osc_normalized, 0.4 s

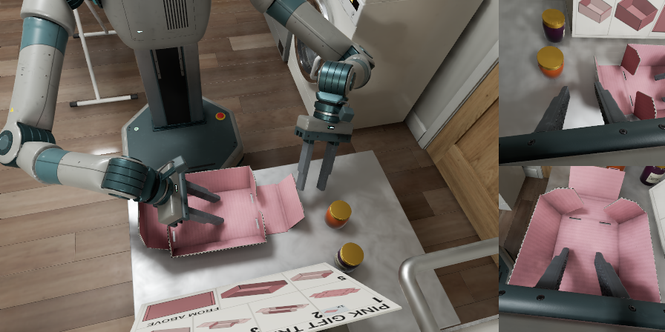R 659 46 20, 4 65 -76, 100 -6 0, 50. L 664 285 63, 58 -27 -77, -5 -95 29, 49. Base. Camera 1028 -6 804, -51 18 -84, 24 97 6

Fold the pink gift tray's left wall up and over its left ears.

[-0.002, 0.001, 0.002, 0.000, 0.000, 0.000, 0.21, -0.009, -0.145, -0.004, -0.222, 0.011, -0.002, 0.22, -0.001, 0.000, 0.002]
